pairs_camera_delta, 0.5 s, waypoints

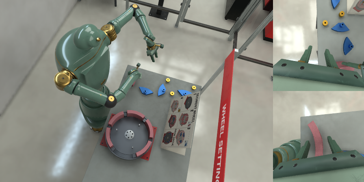R -14 -131 1592, 1 -5 100, 99 15 0, 60. L 153 -271 1567, 27 59 76, -51 76 -41, 44. Base. Camera 2307, 6 -44 -90

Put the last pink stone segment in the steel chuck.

R: position x=-1 y=+4 z=+35 rotation rx=+0.0 ry=+0.1 rz=-0.1 | L: position x=-1 y=+0 z=+1 rotation rx=+0.1 ry=-0.1 rz=+0.0 | base forward=+0 left=+0 turn_left=+0.0
